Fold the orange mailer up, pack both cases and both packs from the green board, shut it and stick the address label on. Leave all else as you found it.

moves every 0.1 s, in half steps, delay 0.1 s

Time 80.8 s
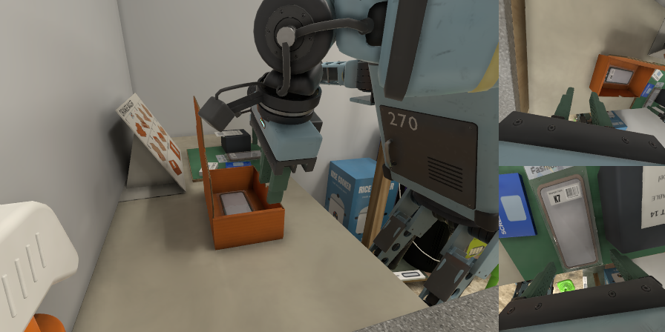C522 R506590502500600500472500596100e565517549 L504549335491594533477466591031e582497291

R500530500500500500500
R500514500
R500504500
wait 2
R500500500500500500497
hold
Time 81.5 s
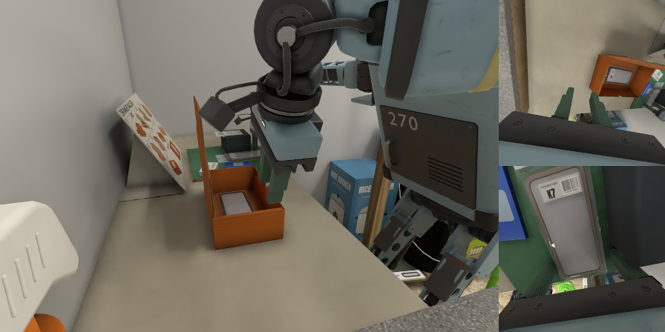C522 R506595502500600500472500596100e564518549 L504549335491594533477466591031e582497291

R500500500500500500497
hold
R500500500500500500497
hold
R500500500500500500497
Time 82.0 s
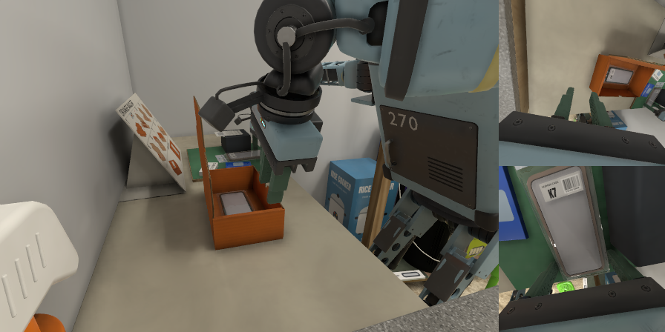C522 R506595502500600500472500596091e564518549 L504549335491594533477466591031e582497291

hold
R500500500500500500497
hold
R500500500500500500497
R500500500500500500497
R500500500500500500497
R500500500500500500497
hold
R500472500500500500497
R499422497
R499388494500498500500
R498382492500494500500
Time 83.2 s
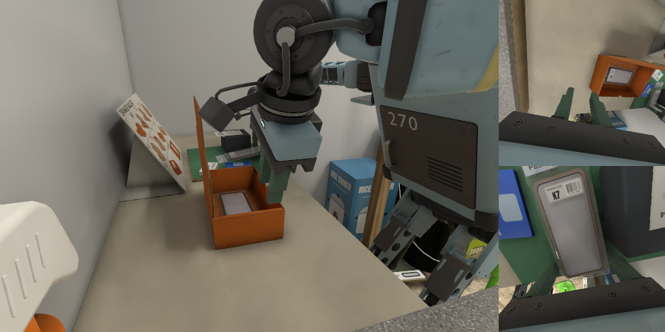C522 R506587502500600500471500596089e565517549 L504549335491594533477466591031e582497291

R490404467500476500497
R478444431500448500497e441488474
R467478404500428500497e417484458
R464494398502422501500e416482450
R465500399502422501497
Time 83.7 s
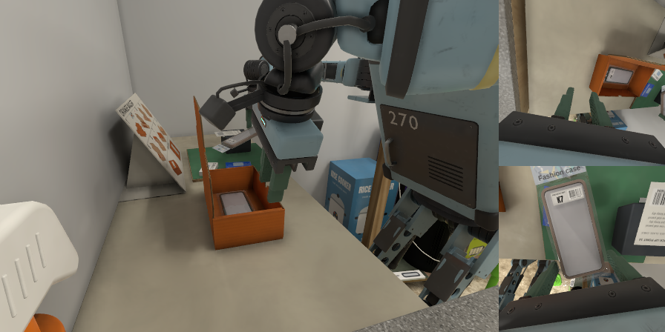C522 R502567489499600500440500580089e556513545 L504549335491594533477466591031e582497291

R467498397501422503500
R468502396501422503497
R466502394499424502497
R468500391499432502497e433490419
R475502384499446502497e436490408
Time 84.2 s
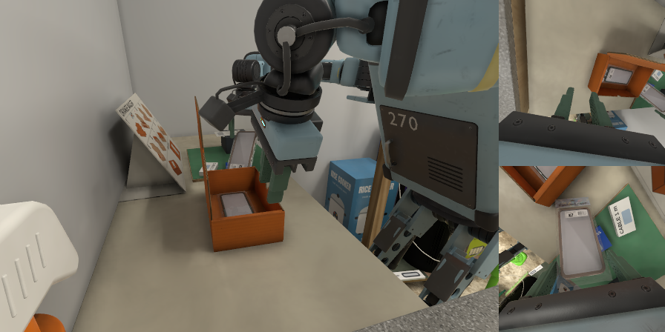C522 R493567461498600500402498519088e534511527 L504549335491594533477466591031e582497291

R480504380499462502497e442496405
R485506380500472500497e448500400
R485506383500478500497e457500398
R486508396499482502497e467502407
R492506442499490502497
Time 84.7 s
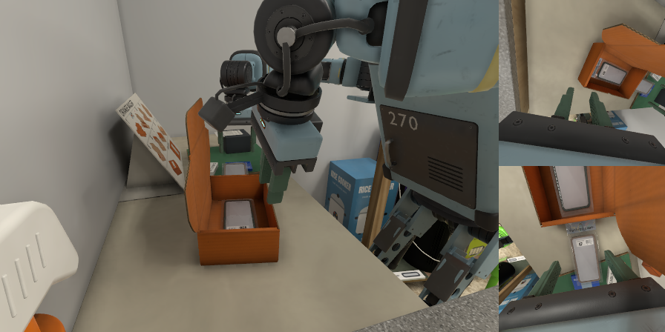C522 R487568429498600500402498483082e519510500 L504549335491594533477466591031e582497291

R498502484499498502497
R500500504499500502497
R500500504500500500497
R499500502500500500497
R500500500500500500497
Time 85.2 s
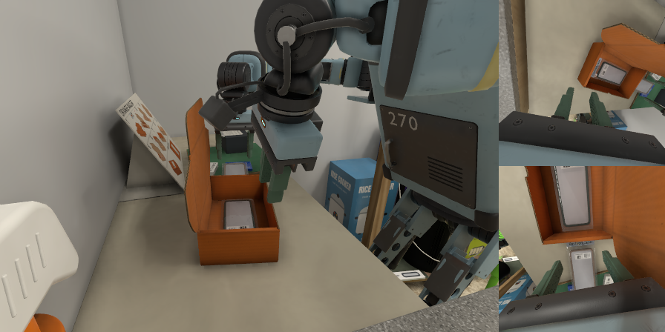C522 R486569421497600499402497478074e517510493 L504549335491594533477466591031e582497291

R500500500500500500497
R500500500500500500497
R500500500500500500497
R500500500500500500497
R500500500500500500497
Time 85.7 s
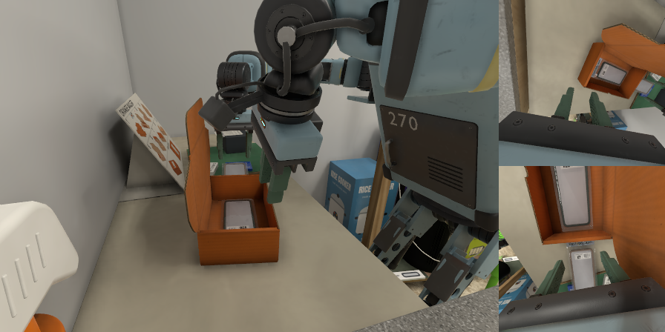C522 R486569421497600499402497478067e517510493 L504549335491594533477466591031e582497291

R500500500500500500497
R500500500500500500497
R500500500500500500497
R500500500500500500497
R500500500500500500497
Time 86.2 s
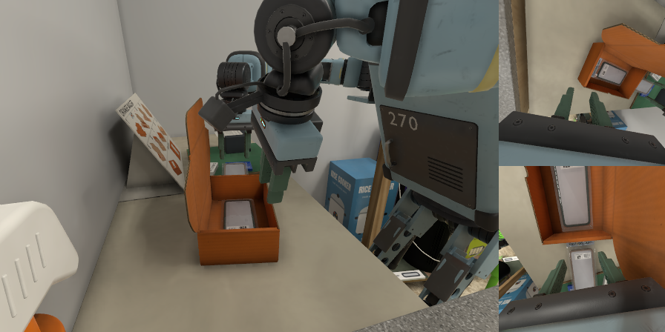C522 R486569421497600499402497478059e517510493 L504549335491594533477466591031e582497291

R500500500500500500497
R500500500500500500497
R500500500500500500497
R500500500500500500497
R500500500500500500497
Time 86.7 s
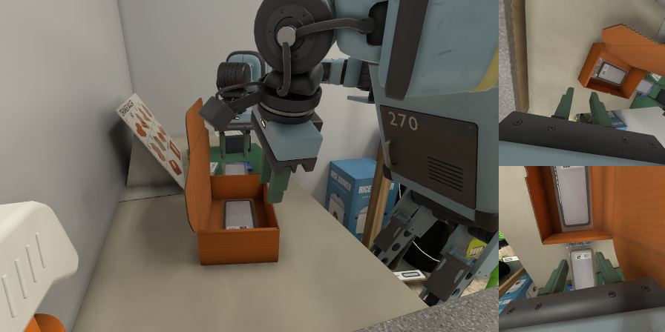C522 R486569421497600499403497478052e517510493 L504549335491594533477466591031e582497291

R500500500500500500497
R500500500500500500497
R500500500500500500497
R500500500500500500497
R500500500500500500497
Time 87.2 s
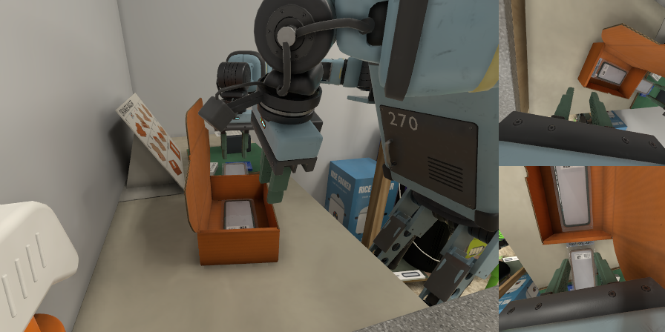C522 R486568421497600499403497478044e517510493 L504549335491594533477466591031e582497291

R500500500500500500497
R500500500500500500497
R500500500500500500497
R500500500500500500497
R500500500500500500497
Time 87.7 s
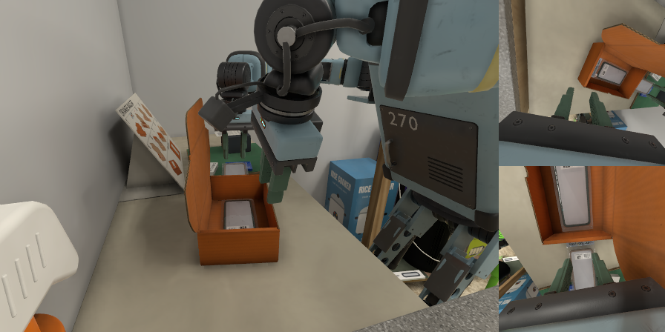C522 R486568421497600499403497478037e517510493 L504549335491594533477466591031e582497291

R500500500500500500497
R500500500500500500497
R500500500500500500497
R500500500500500500497
R500500500500500500497
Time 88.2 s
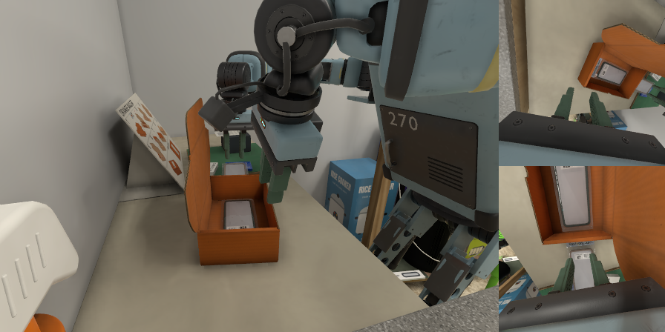C522 R486568421497600499403497478029e517510493 L504549335491594533477466591031e582497291

R500500500500500500497
R500500500500500500497
R500500500500500500497
R500500500500500500497
R500500500500500500497
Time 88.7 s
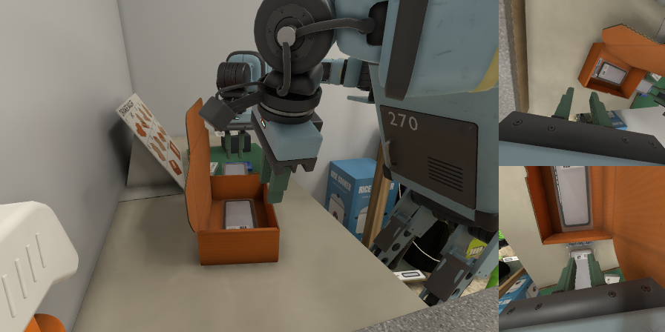C522 R486568421497600499403497478022e517510493 L504549335491594533477466591031e582497291

R500500500500500500497
R500500500500500500497
R500500500500500500497
R500500500500500500497
R500500500500500500497
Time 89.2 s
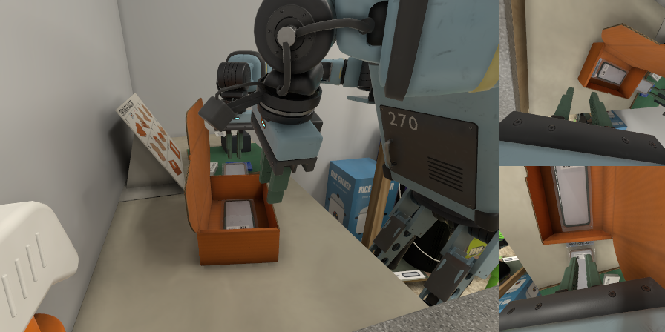C522 R486568421497600499403497478014e517510493 L504549335491594533477466591031e582497291

R500500500500500500497
R500500500500500500497
hold
R500500500500500500497
hold
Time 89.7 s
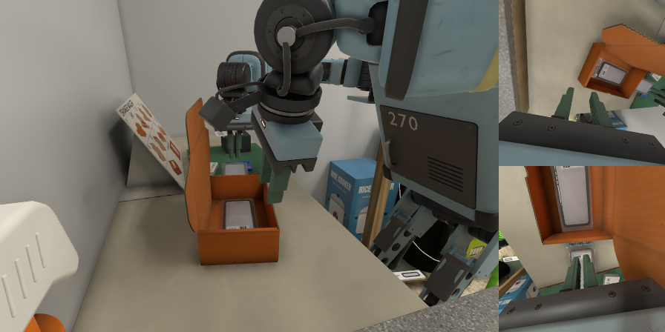C522 R486568421497600499403497478007e517510493 L504549335491594533477466591031e582497291

R503504521504504500540
R513512561513512499540
R515522591516516498540
R502528597517516499540
R490530582516514498540e513504535
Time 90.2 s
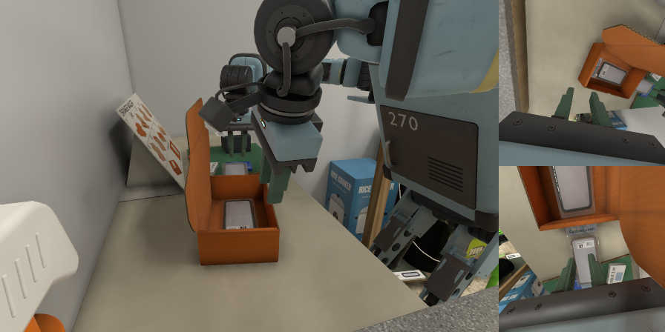C522 R488571432497600507401498485031e519511500 L504549334491594533477466591031e582497291

R489524562513510499540e509500523
R491514540507506500540
R495506518504504500532
R500502504
hold
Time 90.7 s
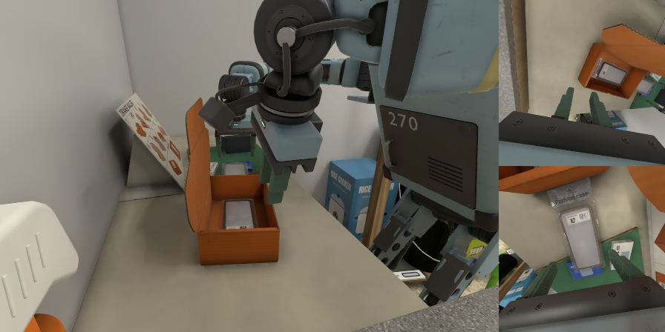C522 R486576447499599516400500494103e522512507 L504549335491594533477466591031e582497291

hold
R497540498503500499500
R495576497506500499500
R497578498
R497556498
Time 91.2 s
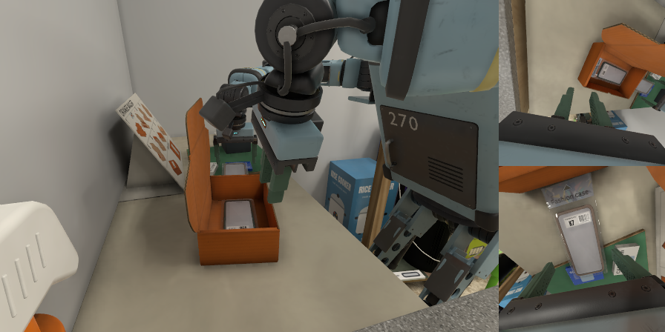C522 R486585447499598519400501494106e520516504 L504549335491594533477466591031e582497291

R497540501
R498528499
R498514499
hold
hold
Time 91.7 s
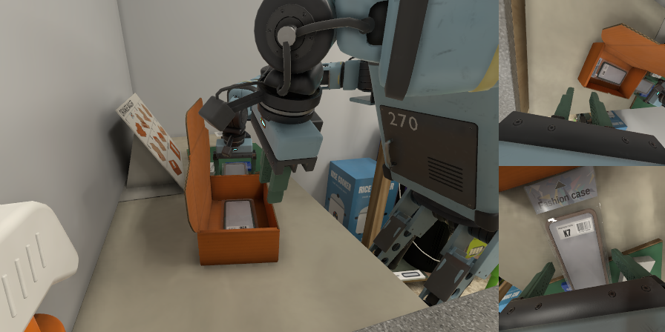C522 R485595446499598519400500494106e520521502 L504549335491594533477466591031e582497291

hold
R500500500500500500497
hold
R500500500500500500497
hold
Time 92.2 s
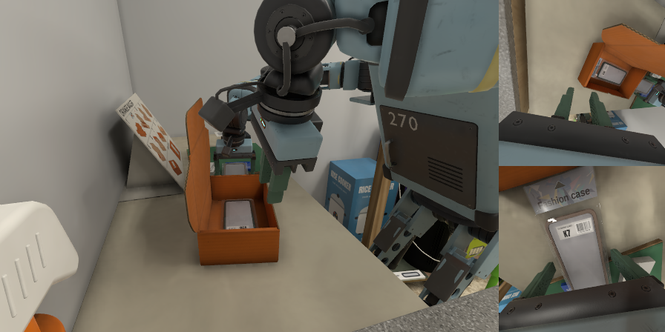C522 R485595446499598519400500494100e520521502 L504549335491594533477466591031e582497291

R500500500500500500497
hold
R500500500500500500497
hold
R500500500500500500497
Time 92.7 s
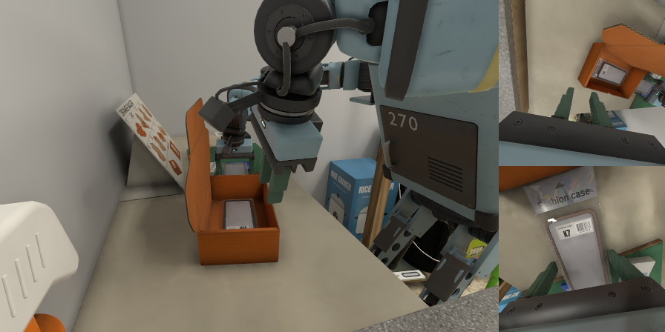C522 R485595446499598519400500494094e520521502 L504549335491594533477466591031e582497291

hold
R500500500500500500497
hold
R500500500500500500497
hold
R500500500500500500497
hold
R500500500500500500497
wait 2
R506446509492500502500e511470531
R514394516483500504500e524448558
R518374509479500503500e531448563
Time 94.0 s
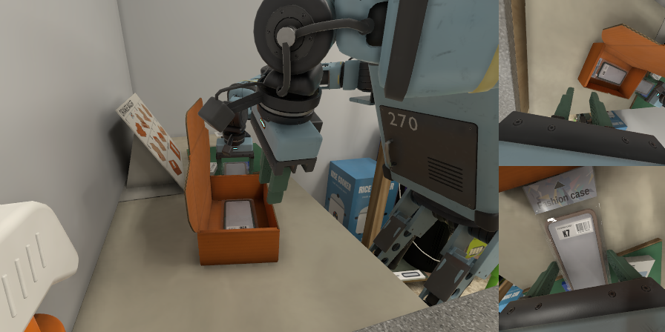C522 R485591447499599517400500494089e521518505 L504549334491594533477466591031e582497291

R518388490480500501500e521460537
R515428440487500501500e491474480
R510474392e466490428
R508498370498500499500e458498399
R509502368496500500500e464500393
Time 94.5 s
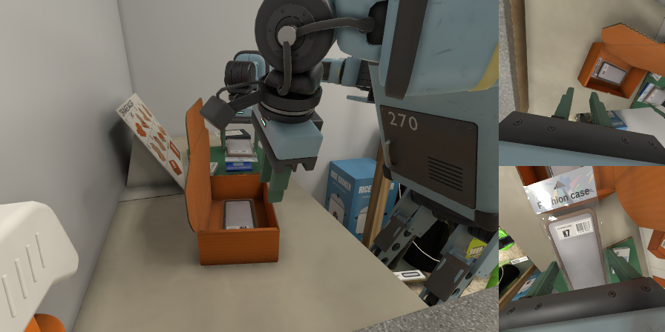C522 R490568437497600503400497494089e521509506 L504549335491594533477466591031e582497291

R513500370e473498392
R512502372497500501500e479502386
R506504373497500501500e489504385
R502510380e496512388
R494520406e503512407
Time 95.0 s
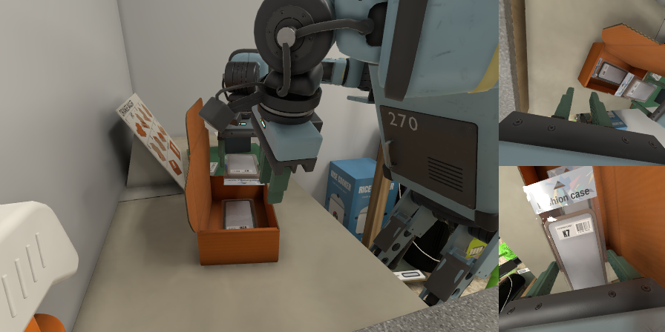C522 R492568401497600501400497494089e514509475 L504549335491594533477466591031e582497291

R491528437
R491514470
R497508493
R497502501
hold
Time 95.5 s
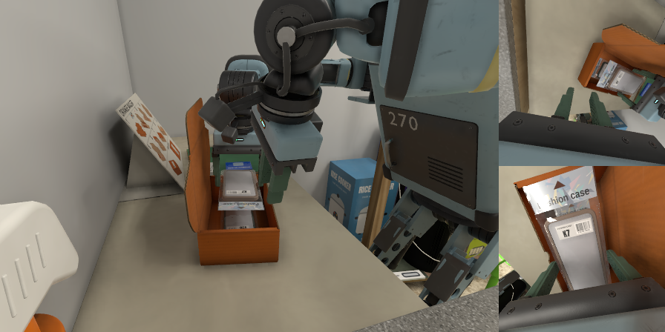C522 R491572386497600500400497494089e515512459 L504549335491594533477466591031e582497291

R500500500
R500508500
R496548502
R494590506
R495592504
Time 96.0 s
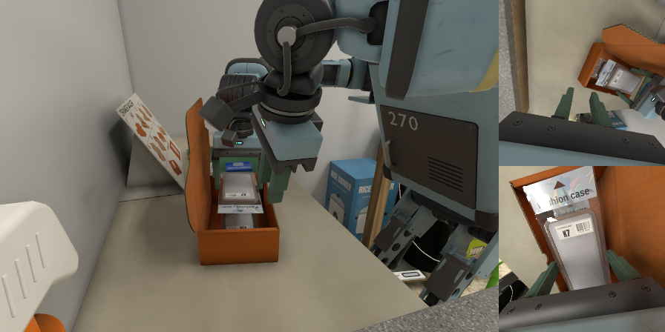C522 R490577386497600500400497494089e515515459 L504549335491594533477466591031e582497291

R497570501499500502500
R501546498
R502530501e500510496
R500514500
hold
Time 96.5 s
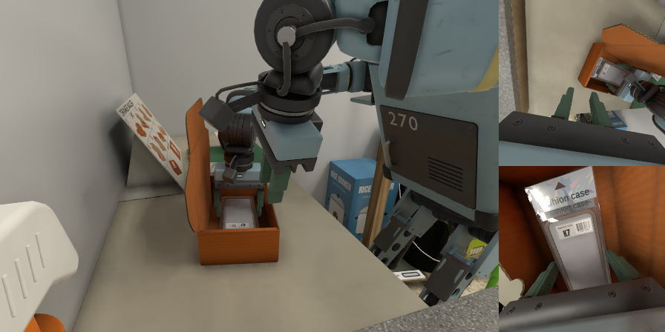C522 R490594386496600500400496494090e516524458 L504549335491594533477466591031e582497291

hold
R500502500500502500497
R500502500500502500497
R500502500500500500511
R500500500
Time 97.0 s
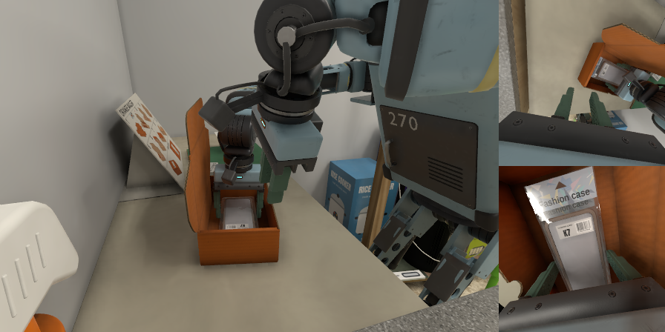C522 R490595387497600500400497495089e516524458 L504549335491594533477466591031e582497291

R500490500
R498448499
R500404500
R501384510500502500500e496436521
R503392525500506500500e497436534
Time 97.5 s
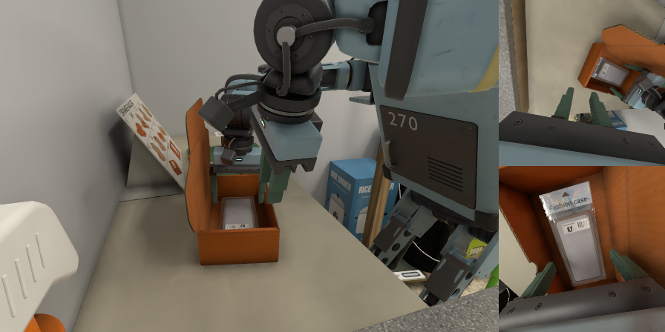C522 R490581387496600500400496494100e515519460 L504549335491594533477466591031e582497291

R506430561500516500500
R508470598498524499500
R508492617499528497500
R508498620501530498500e511496615
R511500619501532498500e519494610
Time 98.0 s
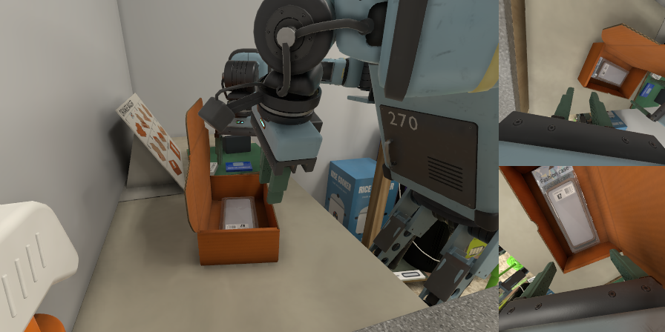C522 R492568409497600500401497513100e515510480 L504549335491594533477466591031e582497291

R509502618501536498500e527498608
R500502610499552497500e532500597
R492506600499570497500e534504584
R487508587499578497500e530504565
R483508577499580497500
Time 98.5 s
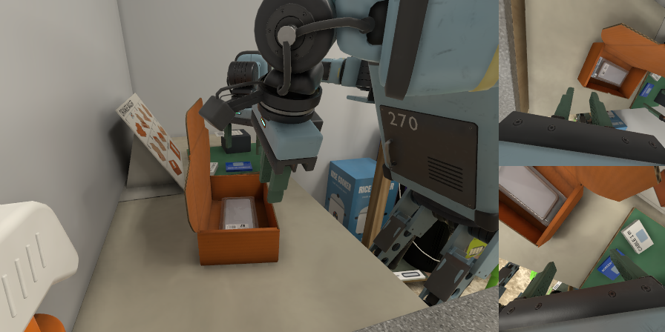C522 R492568438498600500419498559100e522509508 L504549335491594533477466591031e582497291

R482508572499580497500
R483508575501580498500
R484512583501574498500
R487514587498562499500e537504550
R492516576498536499500
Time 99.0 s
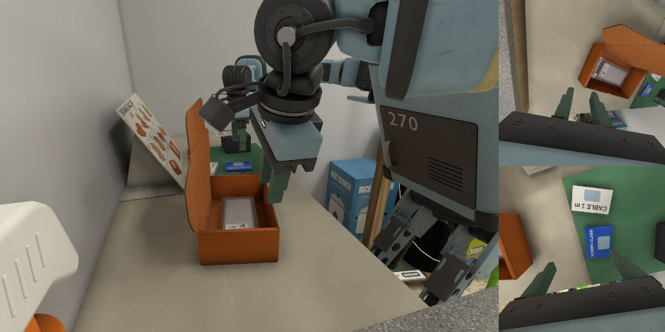C522 R487571460500600500479500598100e530512522 L504549335491594533477466591031e582497291

R495514559500514500500
R498510532
hold
R498500499
hold
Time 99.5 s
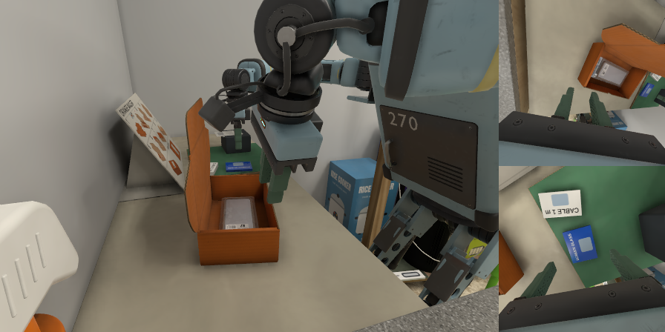C522 R486574470500600499490501600100e536513529 L504549335491594533477466591031e582497291

R500508500500498500487
R501548498
R500588496502496501500
R502590497
R501568498e492516490
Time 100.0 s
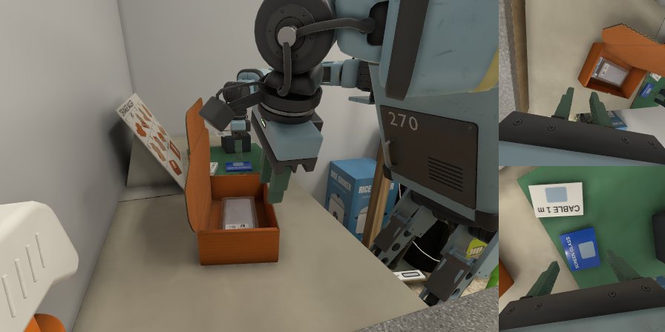C522 R486586469500600500488500599087e535516528 L504549335491594533477466591031e582497291

R500544500
R500528500
R500516500
hold
hold
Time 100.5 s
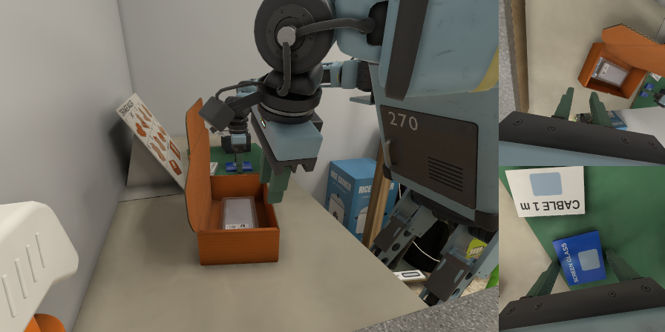C522 R486595469500600500488500599087e534519526 L504549335491594533477466591031e582497291

hold
R500500500500500500497
hold
R500500500500500500497
R500500500500500500497
R500500500500500500497
R500500500500500500497
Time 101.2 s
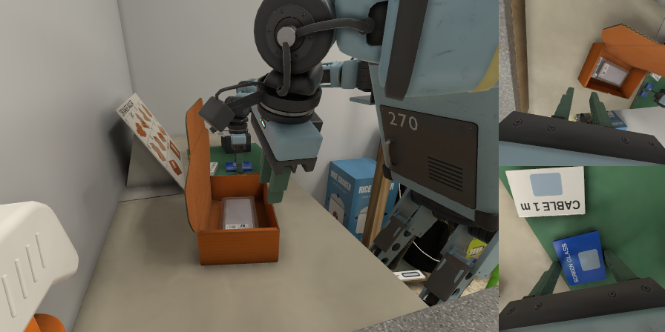C522 R486595469500600500488500599081e534519526 L504549335491594533477466591031e582497291

R500500500500500500497
R500500500500500500497
R500500500500500500497
R500500500500500500497
hold
R500500500500500500497
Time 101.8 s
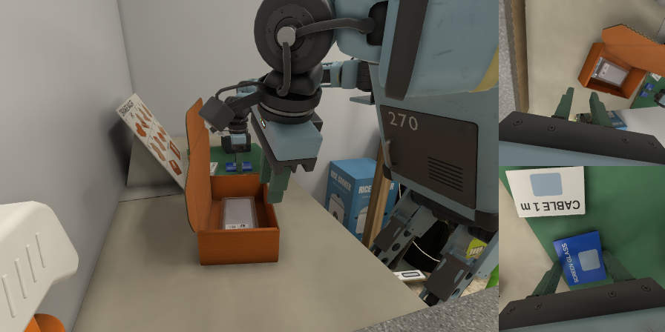C522 R486595469500600500488500599074e534519526 L504549335491594533477466591031e582497291

R500500500500500500497
R500500500500500500497
R500500500500500500497
R500500500500500500497
R500500500500500500497
R500500500500500500497
R500500500500500500497
R500470500500500500497
R500420500
R500386496500500500497
R503376488
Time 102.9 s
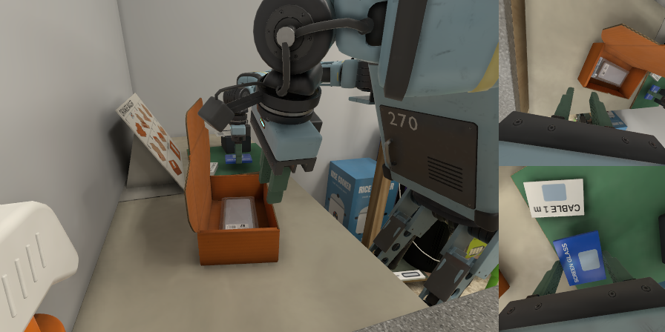C522 R486584469499600500488500599073e535517528 L504549335491594533477466591031e582497291

R510404459499502497500e488464485
R519446415499504497500e466470457
R525482388501504498500e451486435
R527494377500504500500e449492424
R526500376500506500500e450494412
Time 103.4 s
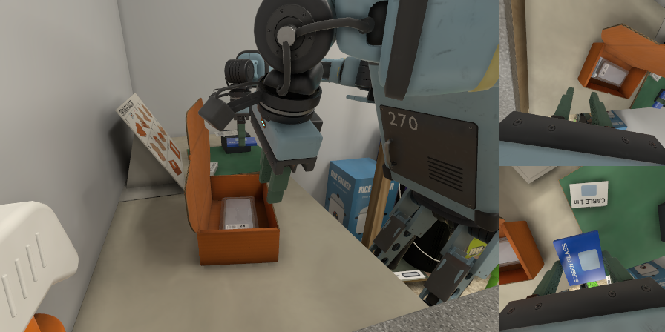C522 R491567450500600500490500600073e529509520 L504549335491594533477466591031e582497291

R518500376e454492406
R509504375498502499500e458496396
R500504376498502499500e464500391
R493502374e472500384
R493502374
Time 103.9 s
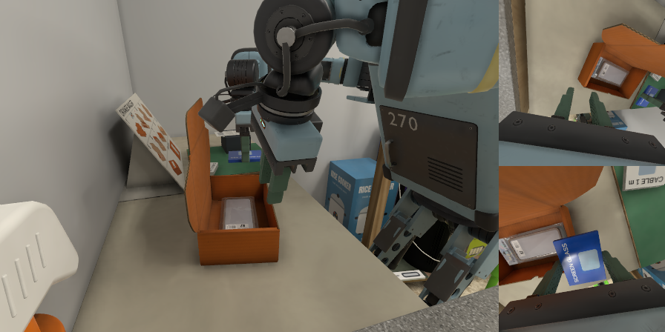C522 R494567416501600500494500600073e517508493 L504549335491594533477466591031e582497291

R491502375
R490506376
R488504378
R491508382e522506374
R489514400
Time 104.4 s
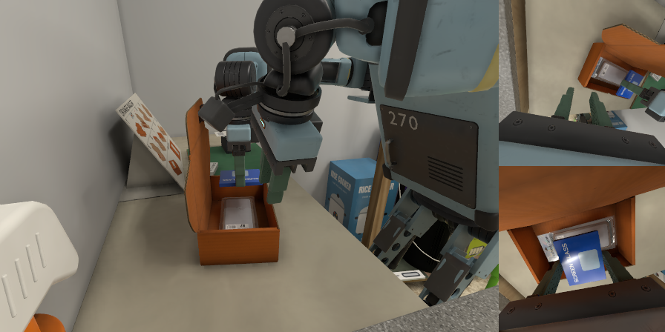C522 R491568382501600500494500600073e516510459 L504549335491594533477466591031e582497291

R486524426499502502500
R488526459
R493514486
hold
hold
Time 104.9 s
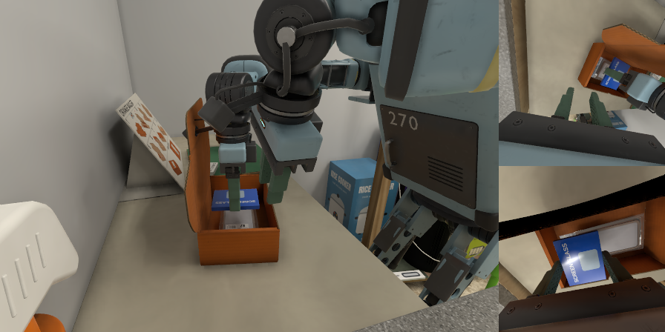C522 R489572368500600500495500600073e522514438 L504549335491594533477466591031e582497291

hold
R493540500
R488578500
R493580500
R496556500
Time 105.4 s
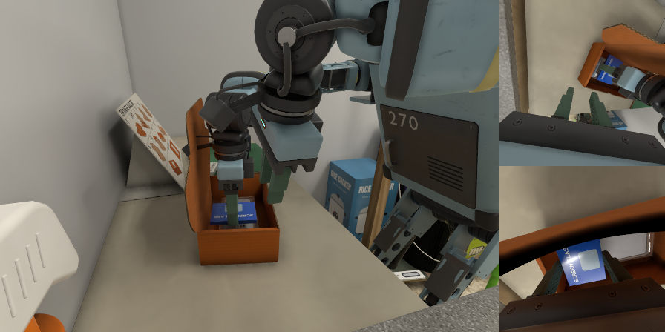C522 R488583368500600500495500600073e522519437 L504549335491594533477466591031e582497291

R499538502
R502528501
R500514500
hold
hold
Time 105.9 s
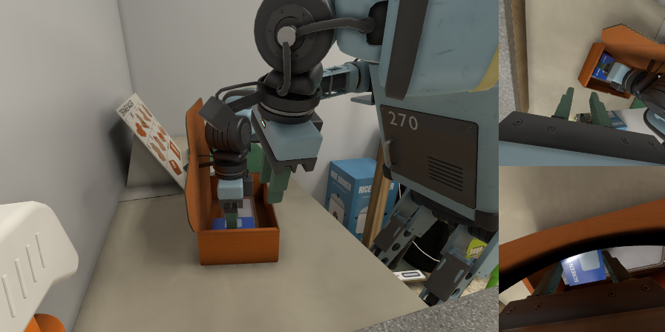C522 R487591368500600500495500600073e523525436 L504549335491594533477466591031e582497291

hold
R500500500500500500511
R497492501
R498448499e494466506
R501402503e489440514
R503390525e480434542
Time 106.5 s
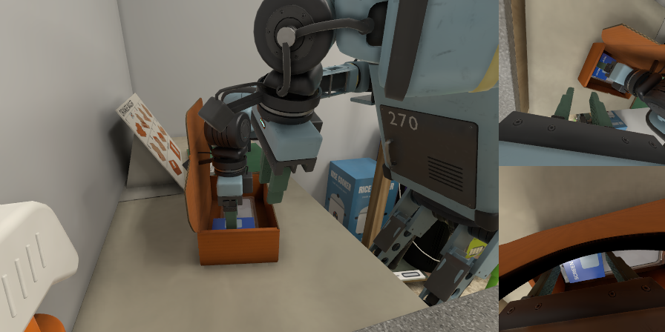C522 R487587368500600500495500600084e523522436 L504549335491594533477466591031e582497291

R506410554
R506448587
R506482611500502500500
R509500625e479490632
R512502625501502498500e491490628
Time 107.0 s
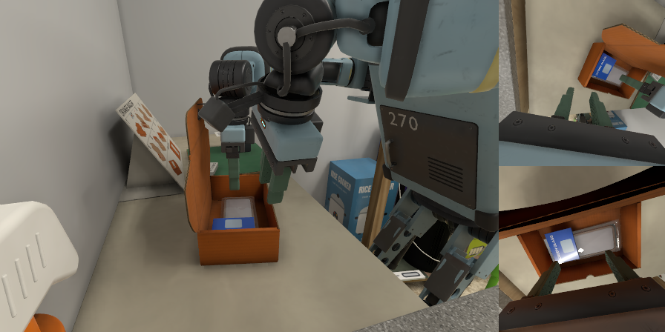C522 R489568386499600500495500600084e516510458 L504549335491594533477466591031e582497291

R512500625501502498500e502494625
R511504626501502498500e512500622
R508500627501502498500e521500618
R506504628501504498500e529504614
R498506625501506498500e536504607
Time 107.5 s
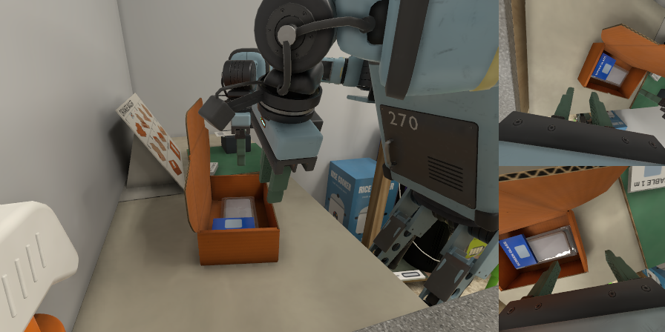C522 R492568419500600500497500600084e517508493 L504549335491594533477466591031e582497291

R489508624500508500500e543506602
R482510624502508501500e545508589
R475512620503510499500e545506577
R448514595501508498500
R419514567500506500500
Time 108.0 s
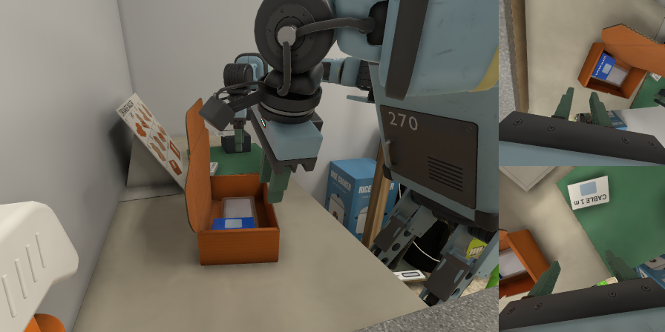C522 R488570453500600500504500600084e528510519 L504549335491594533477466591031e582497291

R398514536
R393512511
R407510500
R430508498
R462504497
